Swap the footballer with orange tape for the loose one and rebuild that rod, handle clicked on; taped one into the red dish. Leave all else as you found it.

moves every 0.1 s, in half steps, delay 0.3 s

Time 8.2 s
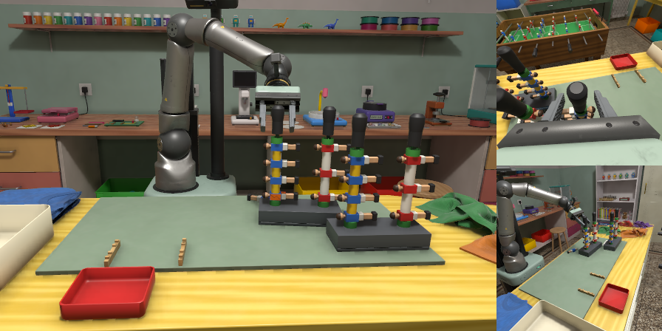C515 R517539468494558419400500507056e450477565

R500500500500500500474
hold
R492500500500500497500
R486500500499500493500
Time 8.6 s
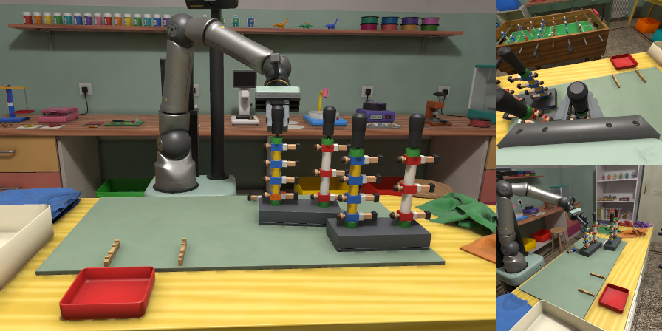C515 R517539468495557418400500507026e450477565

R484500501500500492500
R487500501500500494500
R490496501499500496500
R493490501
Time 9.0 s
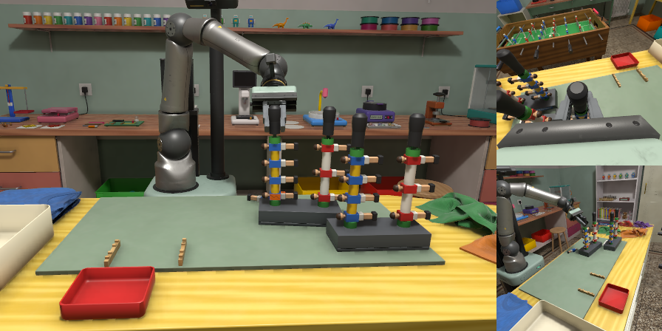C515 R515539468497557418400504507026e448477567

R494484500
R494480500
R497486500
R499486499500502503500
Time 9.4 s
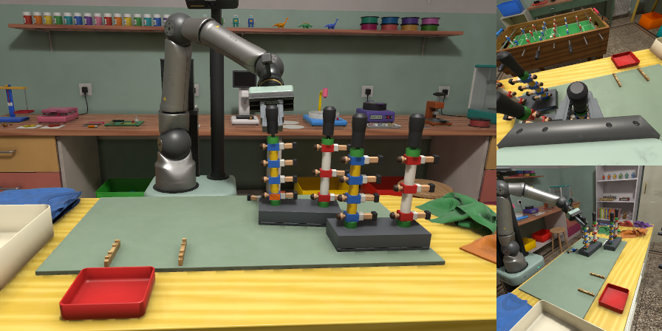C515 R514538469498557418400506506026e447477569

R507488499501500507500
R513492499501500510500
R513494499500500508500
R511496500500500506500
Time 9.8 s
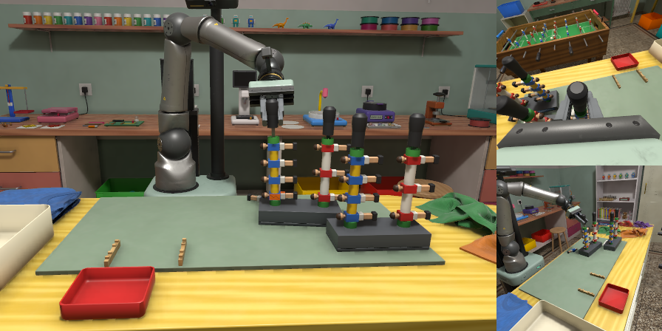C515 R514535469498557418400506507026e446476570

R508498500
hold
hold
hold
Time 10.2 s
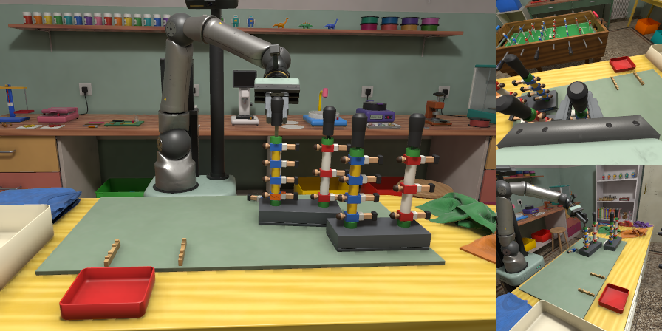C515 R517534468495558418400500507026e448477567

R500482500
R500462500
R504450507
R515454516
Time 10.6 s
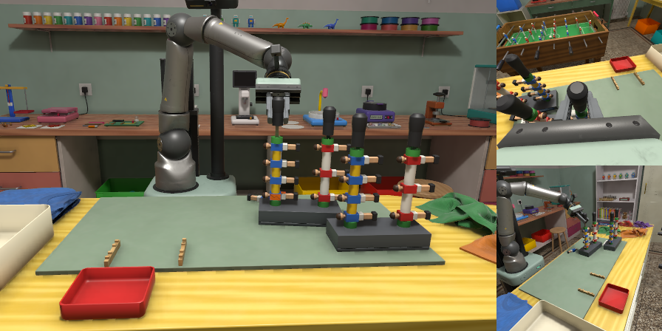C515 R517533468495558418400500507026e449477566

R535478533
R550508549
R562528560
R566538564
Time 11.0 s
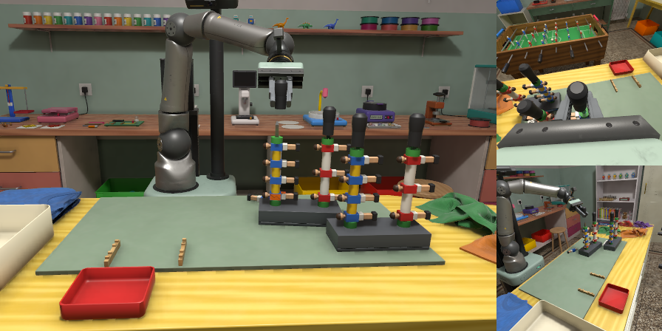C515 R520523471495558418400500507026e448477568

R569546564
R563554561
R552570550
R541586539
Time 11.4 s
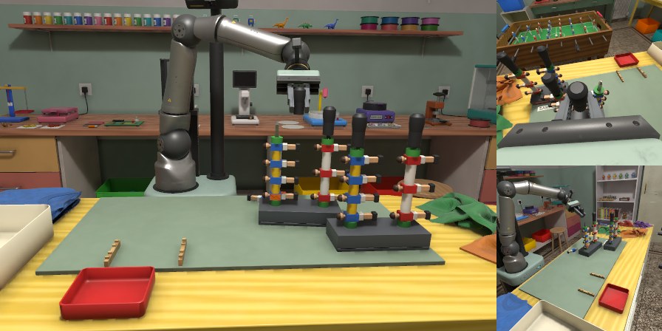C515 R534530484495557418400500507026e453478565

R522598523
R510602510
R503604503
R501606501
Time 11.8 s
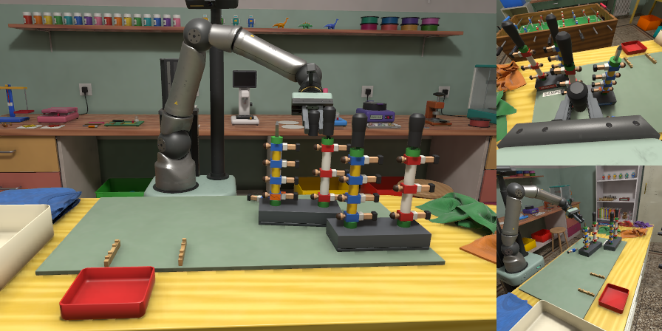C515 R544547494495557418400500507026e463481560

R500604500
R500602500
R499596501
R499586501
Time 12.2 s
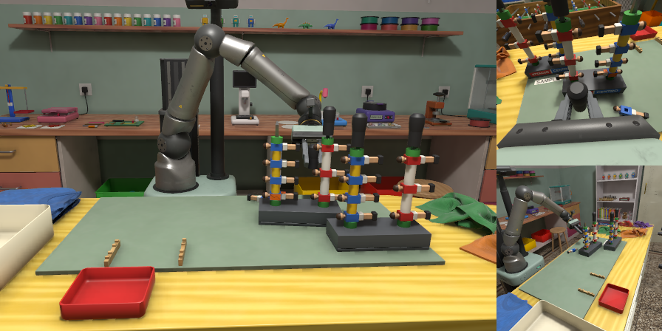C515 R545567495495557418400500507026e472486554

R500560500
R500532500
R499512501
R500504500
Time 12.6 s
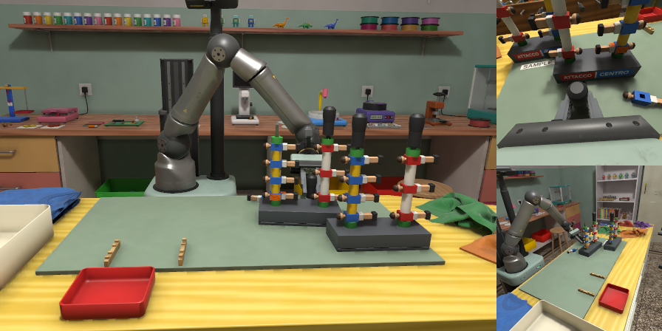C515 R545591495494557418400500507026e482493547

hold
hold
R500502500500500500520
hold
hold
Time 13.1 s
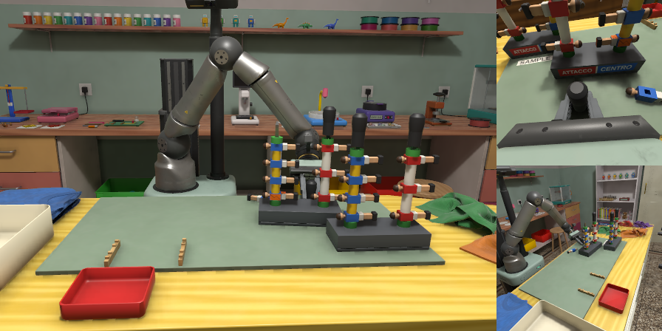C515 R545593495495557418400500507026e484495546

R500498500
R500490500
R501476501
R501454504500500500540
R500428508500500500540
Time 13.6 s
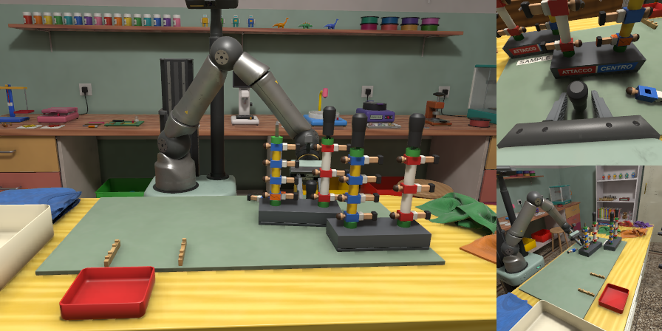C515 R545593495495557418400500507046e485495546

R494412508500500500540
R487414504500500500521
R475420494
R458422480
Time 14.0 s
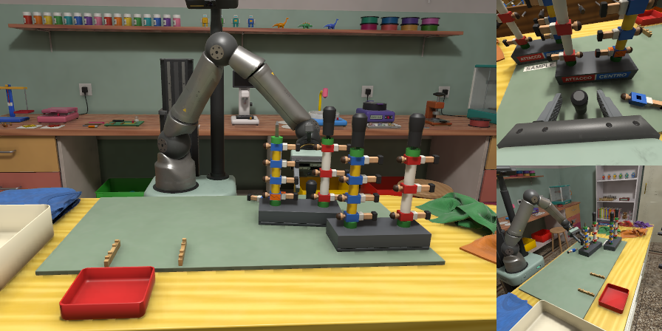C515 R545583496495557418400500507082e479491550

R447426468
R442430464
R442434461
R442436461
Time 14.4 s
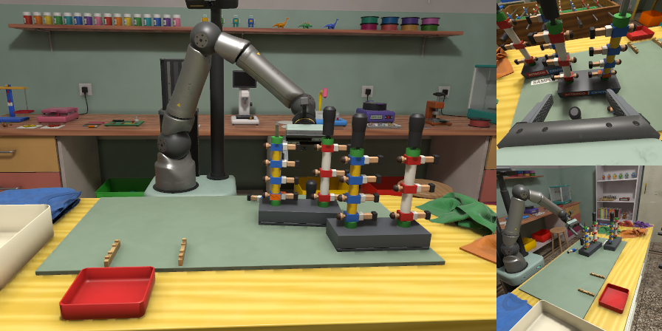C515 R539565495495557418400500507103e467483557

R451450456
R464472449
R478496443
R488510445
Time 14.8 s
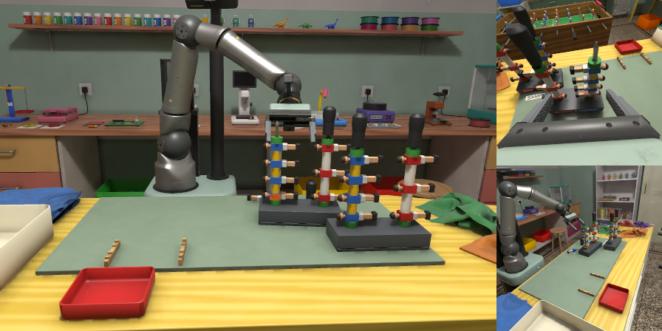C515 R528551488495557418400500506103e453478566

R496516453
R498514466
R497508480
hold
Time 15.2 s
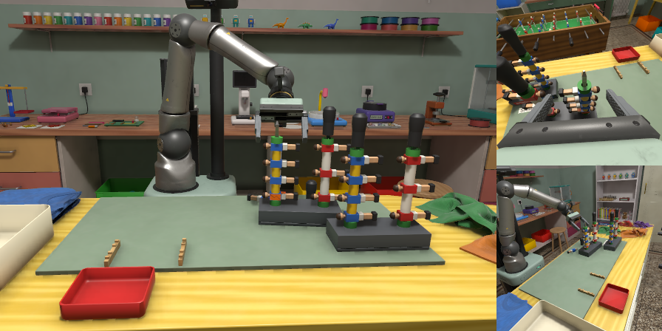C515 R520547475495558418400500507103e452478564

R500500500
hold
hold
hold
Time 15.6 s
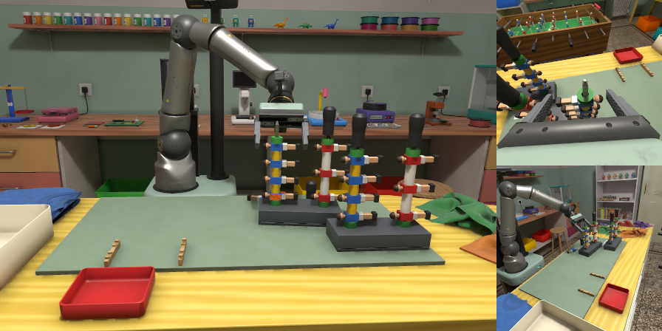C515 R520549470495557418400500507103e453479561

R501500501
R503500500
R503500500
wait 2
R500500500500500500460
R500500500500500500460
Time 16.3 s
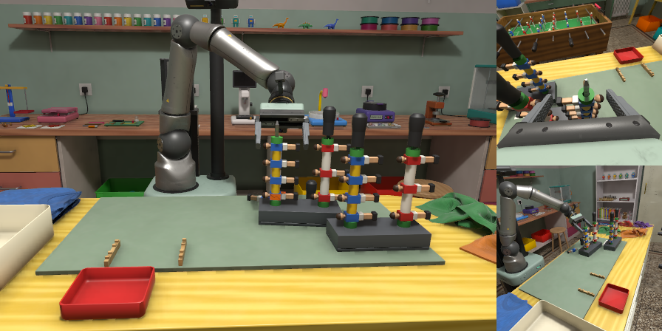C515 R520549470495557418400500507103e453479561

R500500500500500500460
R500500500500500500490
R500490500500500500490
R500472500500500500490
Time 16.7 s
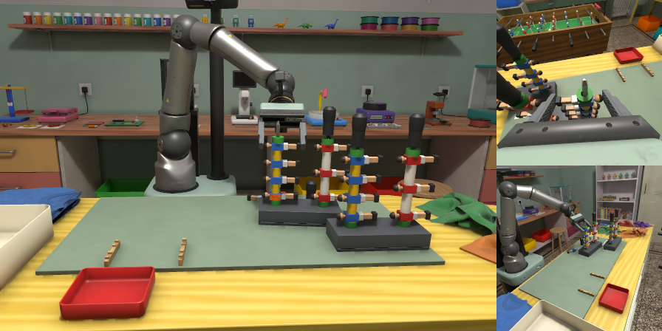C515 R520549470495557418400500507088e453479561

R500448500
R500424500
R499412501
R496412501500502500500
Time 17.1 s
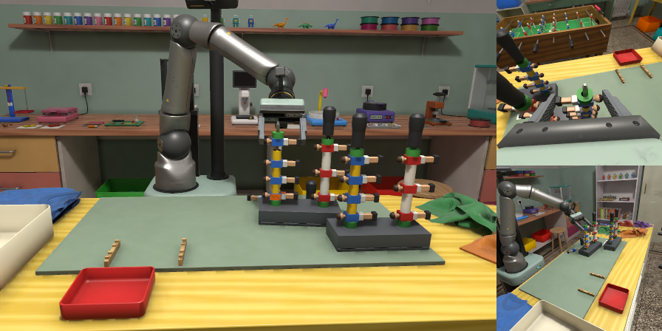C515 R520545470495557418400500507088e453478562

R486434508500504500500
R467466521499508501500
R447498535499512501500
R432526547500516500500
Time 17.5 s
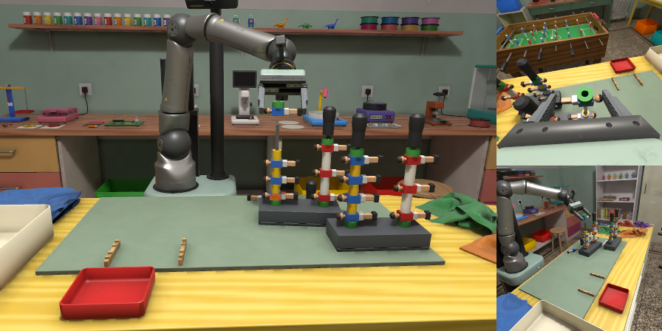C515 R520527470494558419400500508088e449477567

R422544554500518500500
R420552556500518500500
R427562549501518501500
R442578540501518501500
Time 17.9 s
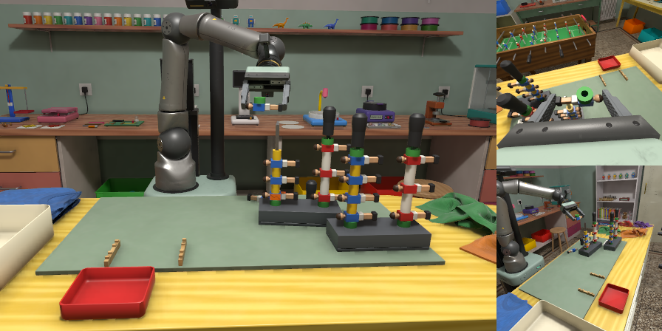C515 R507528479486557419401500517088e443476575

R460594528503516500500
R477600517501512499500
R490606507500510500500
R497608503501508501500
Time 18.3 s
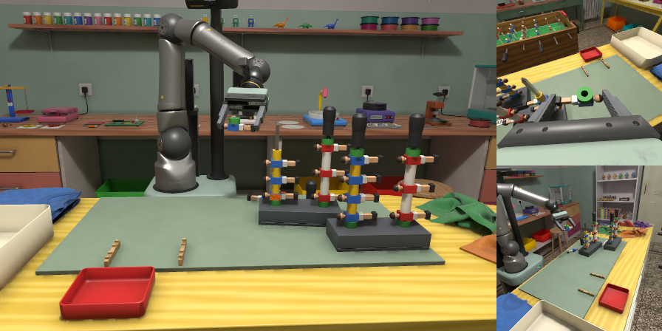C515 R492544489475557422405500530088e438476583

R499608501501508501500
R499606501500508500500
R500602500
R499596501501502499500
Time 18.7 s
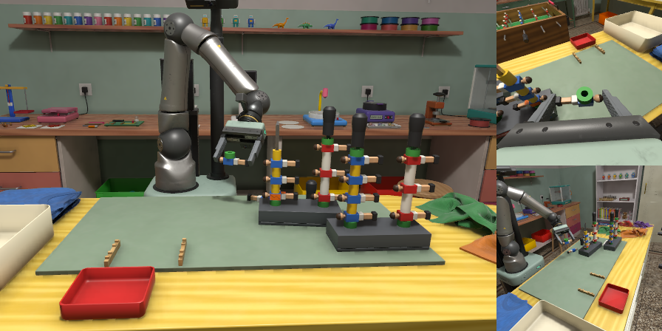C515 R490567491469557424407500537088e446476572

R499576501501502499500
R500548500
R500522500
hold
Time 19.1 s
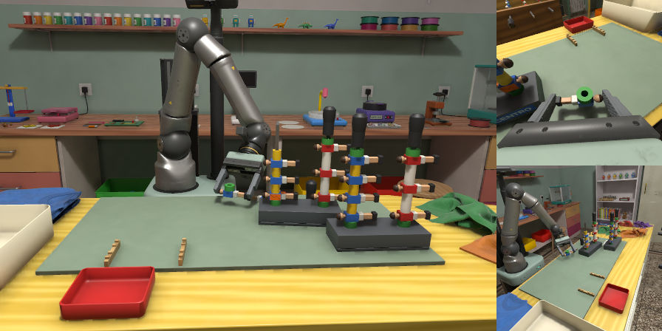C515 R490589491467557425408500540088e459481555

hold
R500500500500500500515
hold
hold
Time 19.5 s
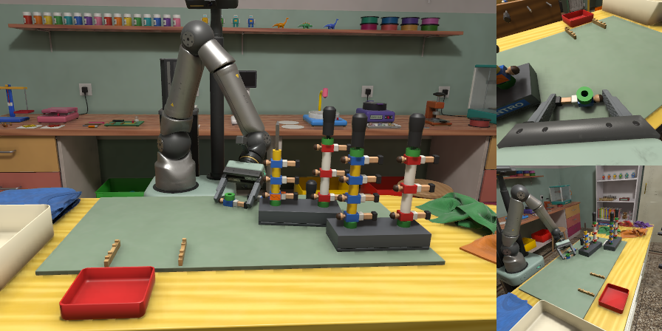C515 R490594491467558425409500541088e463484550

hold
R500498500
R500484503
R504464507
R510438510500498500500
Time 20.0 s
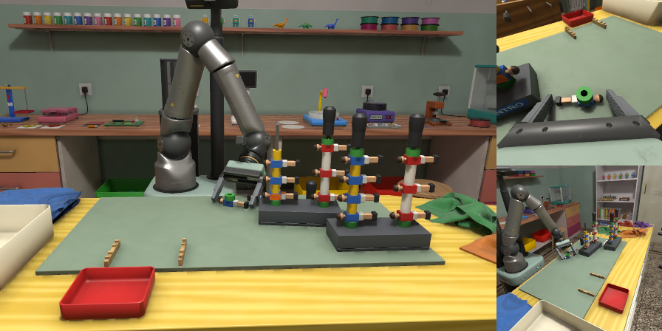C515 R490594491467558425409500541103e463484550

R520418509500496500500
R538412499500490500500
R558420488500482500500
R572430480500476500500
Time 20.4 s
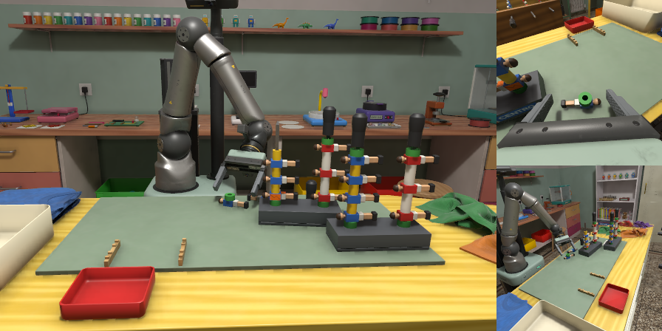C515 R492583492468558425408500539103e458481556

R579436473500474500500
R580442470500474500500
R575446468497474500500
R557464461497480500500
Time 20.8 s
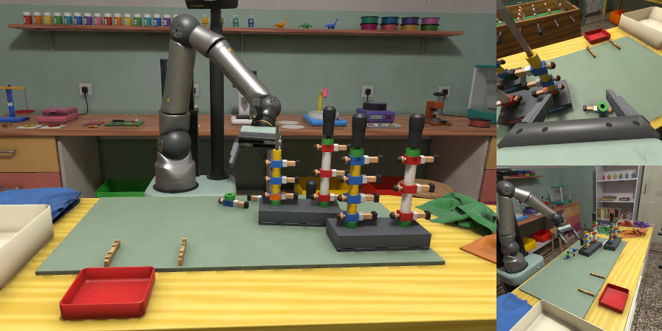C515 R505566489479558421403500526103e452478565

R537486452500486500500
R516506445
R503516446
R498516458499498499500
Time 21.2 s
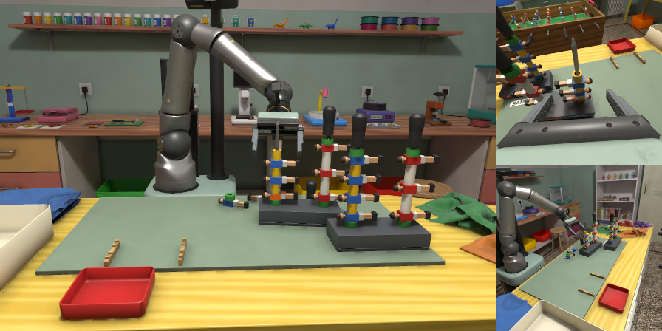C515 R519556481492557418400499509103e453478564

R496512473
R499506487
hold
hold
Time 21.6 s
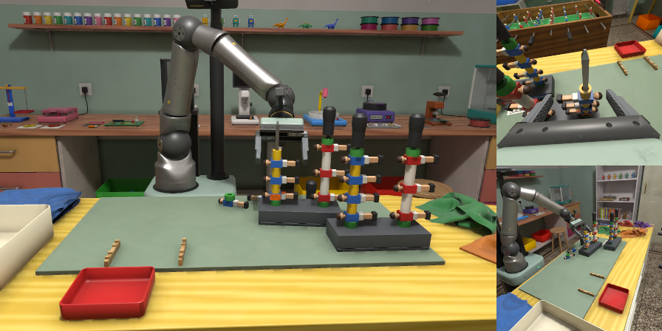C515 R520559471494557418400500507103e455480557

hold
R500500500500500500460
R500500500500500500460
R500500500500500500460
R500500500500500500490
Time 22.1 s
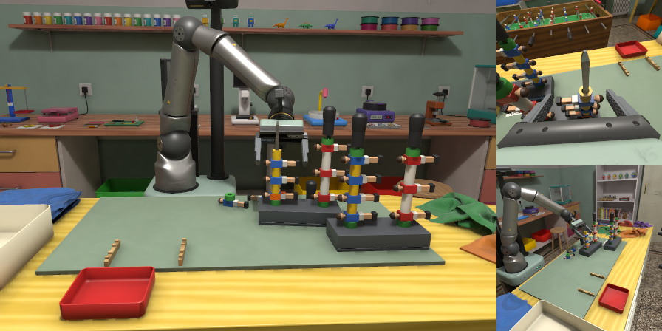C515 R520560470494557418400500507103e456480556

R500496500500500500490
R500480500500500500490
R500460500
R500434500
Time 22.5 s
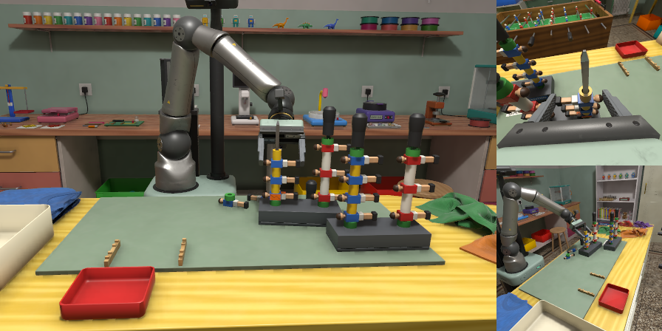C515 R520560470494557418400500507088e456480556

R500416500
R500406500
R500406500
R503410500
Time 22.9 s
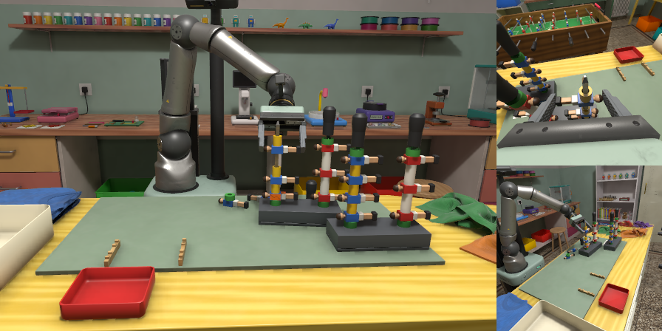C515 R520551470494557418400500507088e453479560

R510420504
R531450512
R554482520
R576510526
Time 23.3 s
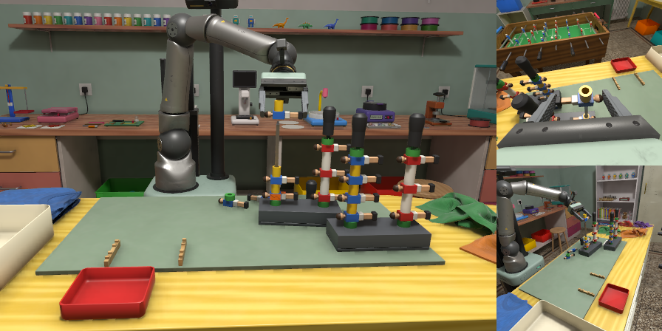C515 R521530470494557418400500507088e449477565

R592524533
R599532535
R597534536
R594536536
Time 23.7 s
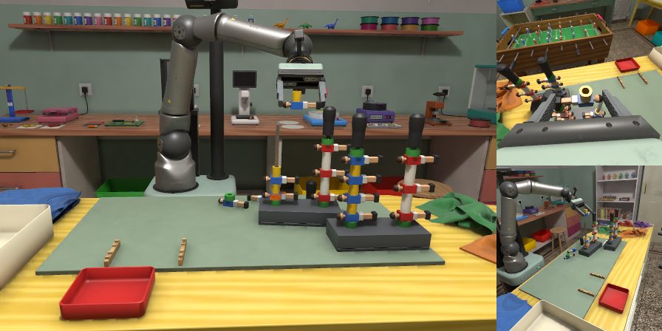C515 R534525475494557418400500507088e454479561

R592542533
R580560528
R565580523
R541594516
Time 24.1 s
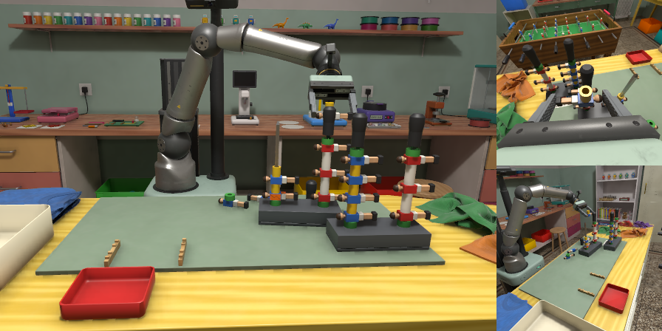C515 R556533483494557418400500507088e470486552

R520602509
R506606503
R501608501
R500608500e530532476
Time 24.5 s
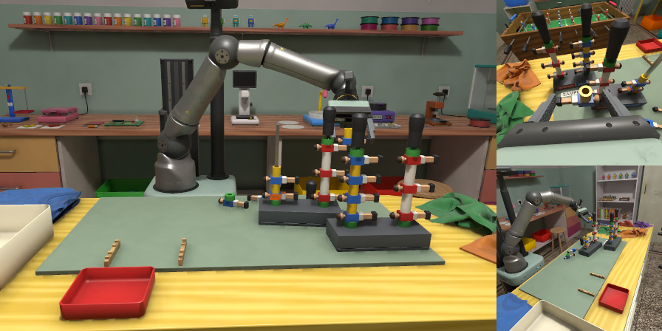C515 R568552488494557418400500507088e484494548

R500608500
R499602499
R500590503
R499562501
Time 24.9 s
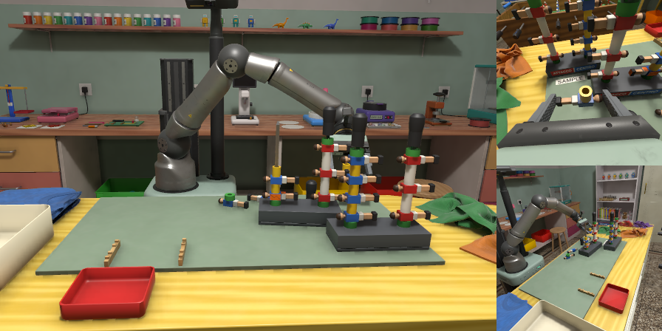C515 R569576487494557418400500507088e491500544

R500534500
R500514500
hold
hold
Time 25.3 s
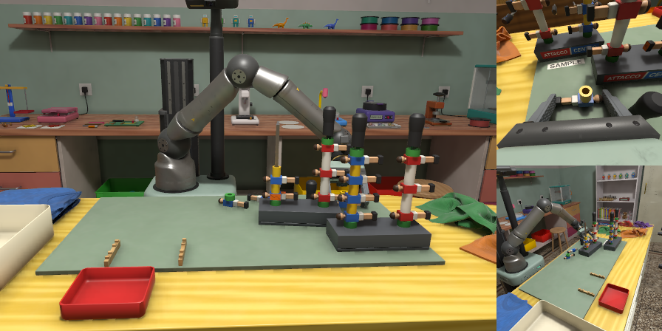C515 R568593488494557418400500507088e497508541

R500504500503500500515
hold
hold
hold
R500490503
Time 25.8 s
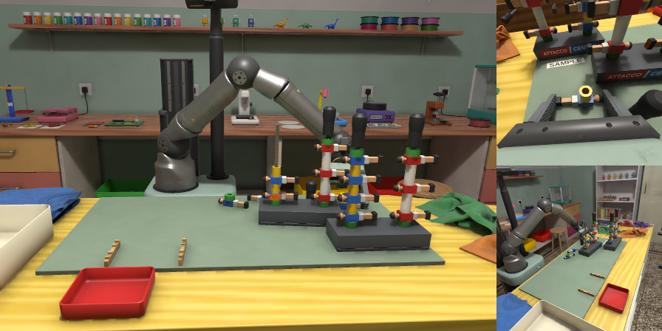C515 R568593488494557418400500507099e498508540

R500474506
R498452510
R494430511
R476426510
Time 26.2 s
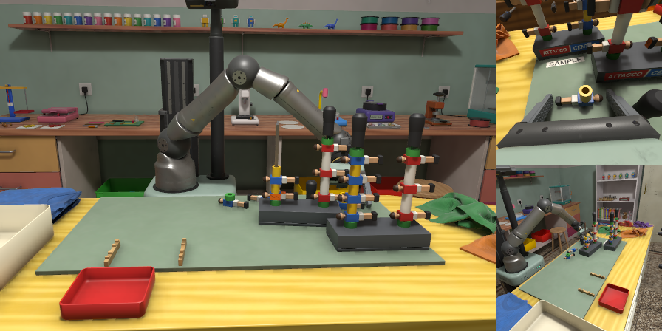C515 R568593488494558418400500507103e497508540

R449436502
R424450494
R410464488
R403474483
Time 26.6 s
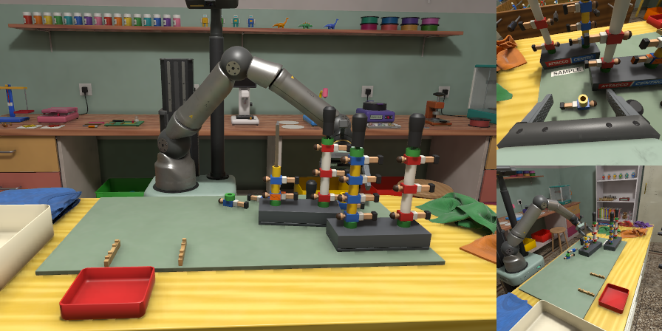C515 R567581490495558419400500507103e491501544

R401476482
R403476483
R403476483
R415484477
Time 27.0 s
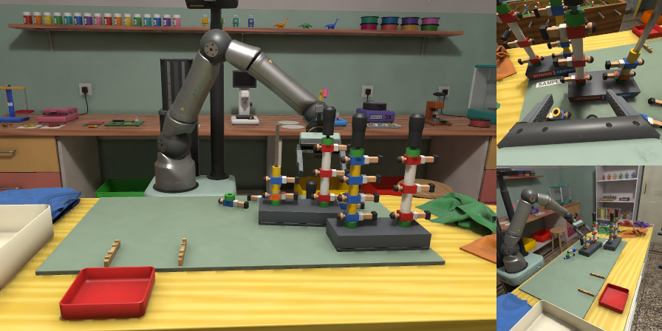C515 R547571488495558418400500507103e475489549

R437496464
R459508450
R479518445
R493520450
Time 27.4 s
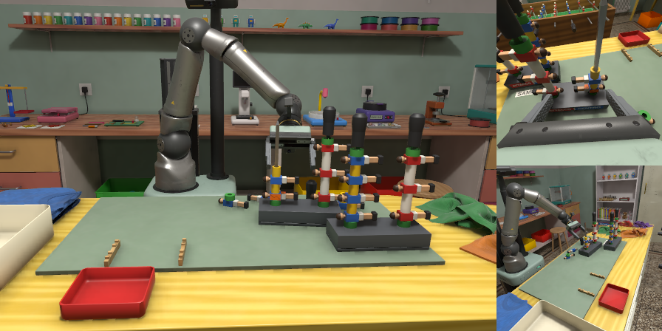C515 R526566484495558418400500506103e460481557

R499514465
R499506479
hold
hold
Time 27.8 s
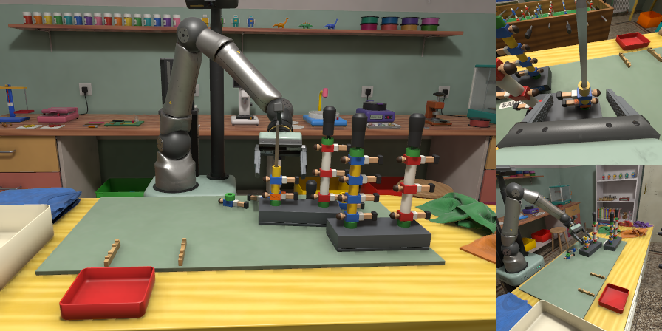C515 R520569472494558419400500507103e459482554

hold
R500502500500500500460
R500500500500500500460
R500500500500500500460
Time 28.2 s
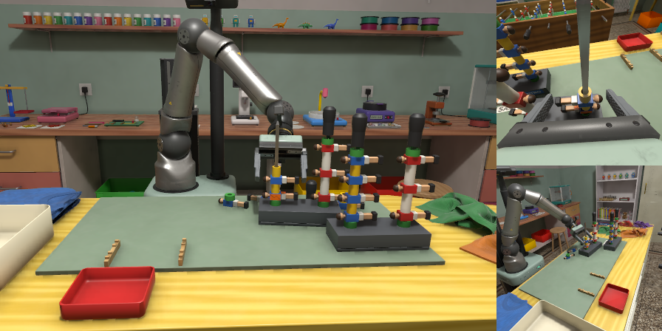C515 R520570470494558419400500507103e460482552

R500500500500500500490
R500492500500500500490
R500474500500500500490
R500450500
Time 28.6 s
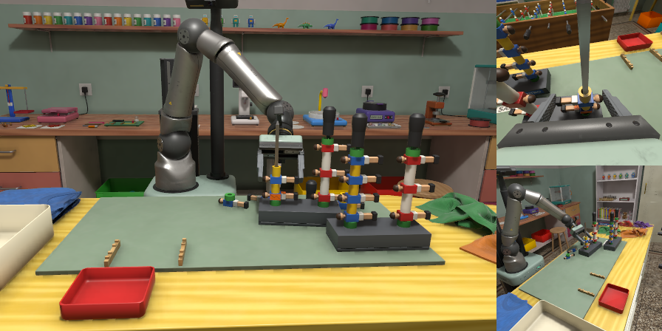C515 R520570470494558419400500507088e460482552

R500426500
R500410500
R500408500
R500408500
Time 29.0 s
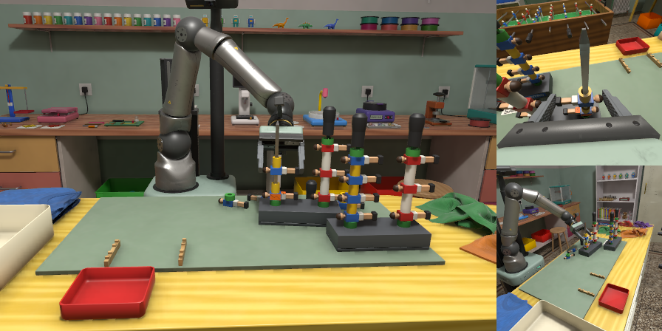C515 R520562470494558419400500507088e458481555

R500408500
R501410501
R503412500
R511428509
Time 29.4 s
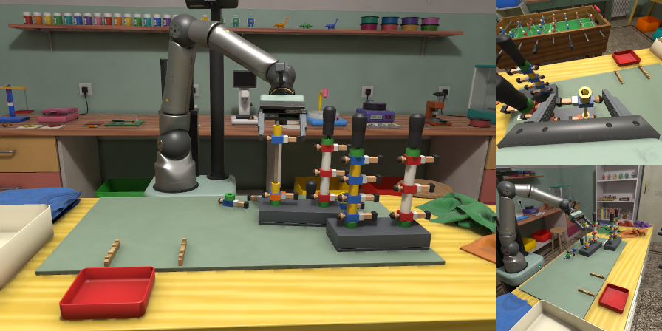C515 R520541470494558419400500507088e452478562

R525456520
R546484536
R566510550
R577526559
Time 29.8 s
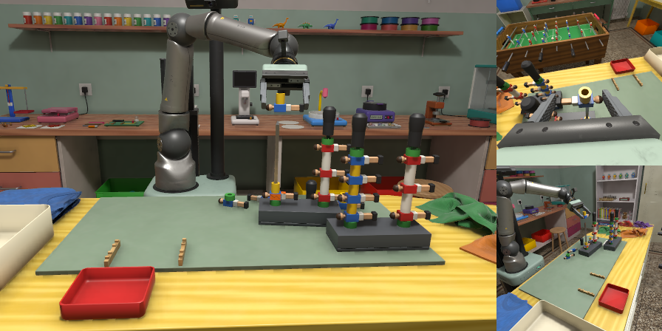C515 R522524471494558419400500507088e449477566

R580528562
R579528563
R579528563
R579532560
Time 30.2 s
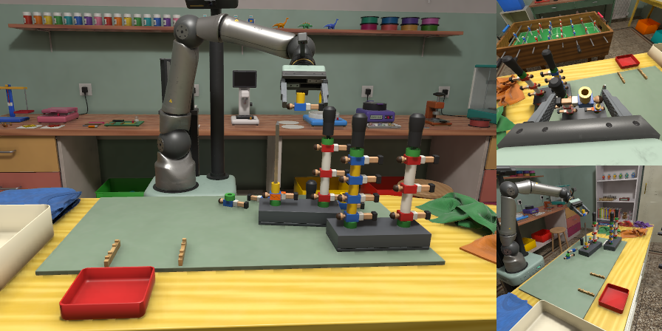C515 R537527483494558419400500507088e455479563

R576540557
R565554552
R552572542e555532482
R536588529e548530481
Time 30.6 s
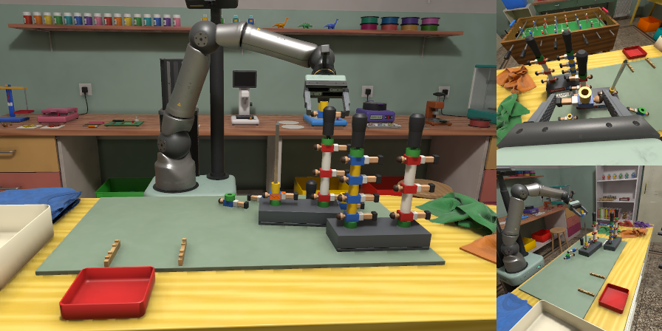C515 R552532495494558419400500507088e468483558

R520598514e538526482
R506602506
R501606501500500500500
R500604500
